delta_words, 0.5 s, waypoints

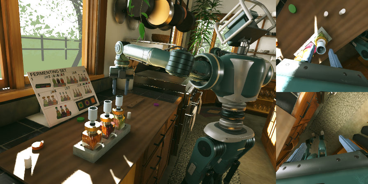R 581 222 1317, 0 100 0, 90 0 43, 110. L -61 248 811, 1 100 0, 99 -1 16, 46. Base. Camera 476, 3 28 96, 99 -11 0

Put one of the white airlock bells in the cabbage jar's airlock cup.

R right 0 L right 34 down 23 away 114 tipaway 0 close 3 B500500500
